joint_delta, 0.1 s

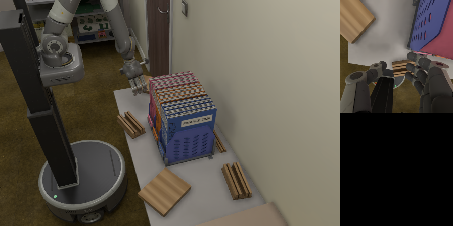R joints 0 25 -11 141 51 10 18, 428 -56 213, 15 1 -99, 13 -99 1, 51, tips 0 -38 176, 30 36 179, 0 37 178, -30 37 178. Torso joints 867. Base. Camera 203 -1338 1181, 23 70 -67, 95 -30 1

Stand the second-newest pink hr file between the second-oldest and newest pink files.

R388531467477429527559501t500500500i500500500m500500500r500500500 B500500500
